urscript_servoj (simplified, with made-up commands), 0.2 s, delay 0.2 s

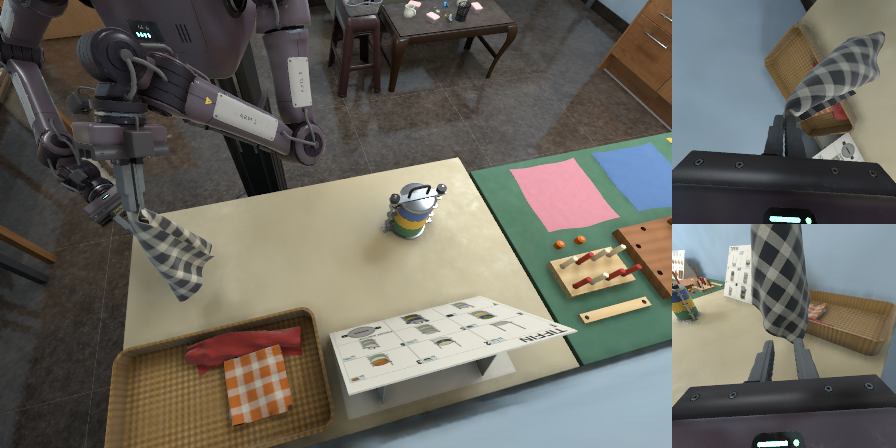R joints -8 54 -34 109 -15 18 29, 420 -88 178, 48 84 -24, 87 -49 0, 24. L joints 31 12 -39 128 8 -113 -79, 497 61 423, 66 1 -75, -70 37 -61, 2. Torso joints 845. Base. Camera 746 410 844, -50 -5 -86, -11 99 1
right: servoj([-0.1441, 0.9436, -0.5855, 1.8985, -0.2632, 0.3070, 0.5138])
right: rq_move(199)
left: servoj([0.5435, 0.2162, -0.6728, 2.2292, 0.1346, -1.9645, -1.3765])
left: rq_move(249)
set_torso([0.845])
set_base([0.000, 0.000, 0.0000])

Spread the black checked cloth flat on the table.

left: rq_move(255)
set_base([0.000, 0.000, -0.0005])
